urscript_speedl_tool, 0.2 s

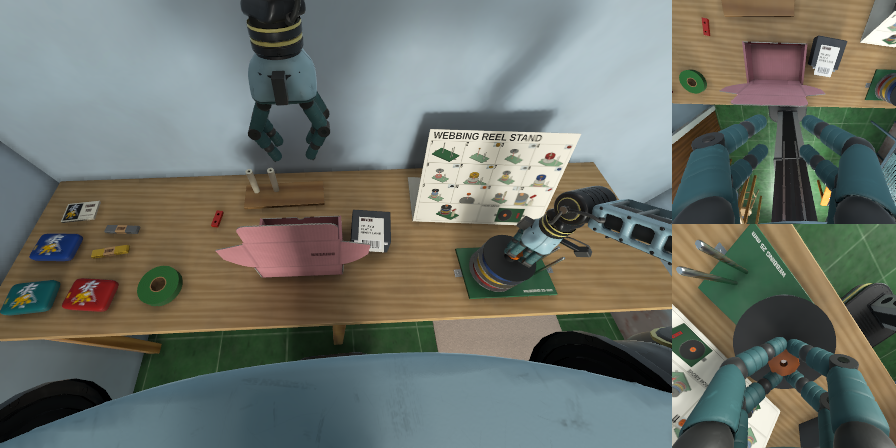R 469 650 286, 0 100 1, -61 1 -79, 0, tips 21 -4 130, 19 10 130, -19 8 131, -19 -9 129. L -66 306 317, 1 99 -12, 100 0 6, 36, tips 18 26 131, 19 -26 131, -19 -26 131, -19 26 131. Base. Camera 1602, 0 87 50, 100 0 0

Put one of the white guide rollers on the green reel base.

speedl(in_tool([0.001, 0.002, 0.000, 0.00, 0.00, 0.76]), a=5) # right
rq_move(255) # right
set_thumb([0.000, 0.000, 0.000]) # right
set_index([0.000, 0.000, 0.000]) # right
set_middle([0.000, 0.000, 0.000]) # right
set_ring([0.000, 0.000, 0.000]) # right
speedl(in_tool([0.000, 0.000, 0.000, 0.00, 0.00, 0.00]), a=5) # left
rq_move(173) # left
set_thumb([0.000, 0.000, 0.000]) # left
set_index([0.000, 0.000, 0.000]) # left
set_middle([0.000, 0.000, 0.000]) # left
set_ring([0.000, 0.000, 0.000]) # left
set_base([0.000, 0.000, 0.00])
